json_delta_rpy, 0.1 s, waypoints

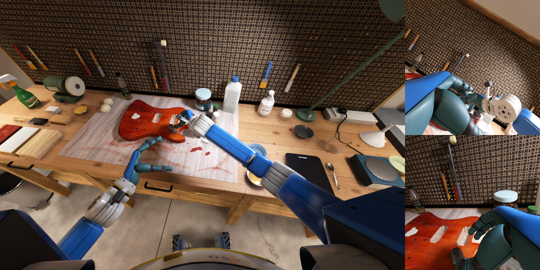R 671 97 1036, 22 72 -66, 96 -29 0, 50, tips 15 14 124, 21 79 125, 4 80 125. L 420 119 1134, 41 -90 -15, -90 -37 -22, 96, tips 15 12 123, 21 -106 124, 4 -106 125. Base. Head -3 50. Camera 130 -2 1574, 64 -3 -77, -5 -100 0

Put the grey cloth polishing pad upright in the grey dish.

{"right": {"position": {"x": 0.2, "y": 0.2, "z": 0.2}, "rotation": {"roll": 0.2, "pitch": -0.2, "yaw": -0.6}, "thumb": {"thumb_x": -0.2, "thumb_y": -0.4, "thumb_z": 0.0}, "index": {"index_x": 0.0, "index_y": -0.4, "index_z": -0.1}}, "left": {"position": {"x": 0.3, "y": -0.3, "z": -0.1}, "rotation": {"roll": 0.1, "pitch": -0.1, "yaw": 0.0}}, "base": {"forward": -0.2, "left": -0.3, "turn_left": 0.0}}
